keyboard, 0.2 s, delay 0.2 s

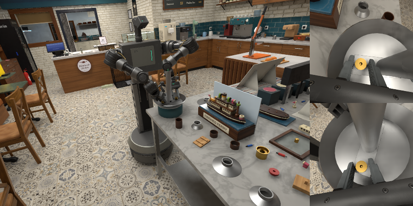R 11 559 1151, 37 79 49, 80 0 -61, 33. L 120 559 1200, 19 79 -59, -95 -1 -32, 33. Base. Camera 680, -4 44 89, 100 9 0

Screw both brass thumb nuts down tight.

R> e9 x17 L> e5 x16
